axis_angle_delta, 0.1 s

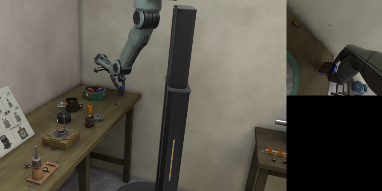R 234 -527 86, -43 31 -85, -59 -81 0, 24, tips 20 26 148, 19 86 150, 8 53 80, -13 49 72. Base. Camera 95 1588 828, -2 -93 -36, -100 -1 6

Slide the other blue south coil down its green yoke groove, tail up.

position: 0.8 0.1 3.7; rotation: 0.00 0.00 1.00 6.1; gripper: 1.0; thumb: 0.2 3.6 -1.1; index: 0.6 -3.6 -1.2; middle: 0.0 0.0 -0.3; ring: 0.0 0.1 -0.2
base: 0.0 0.0 0.0
